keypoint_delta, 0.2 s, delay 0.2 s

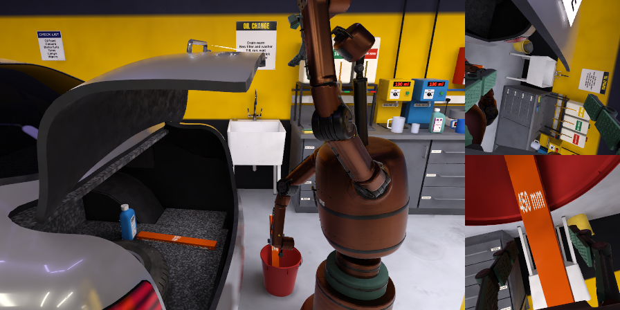R 300 1231 1833, -12 49 86, -99 -1 -14, 88. L 217 -26 1184, -26 45 85, 9 -87 49, 138. Camera 1563, 0 31 95, 100 0 0

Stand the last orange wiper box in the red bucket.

R466398445489549470491510487 L500500500
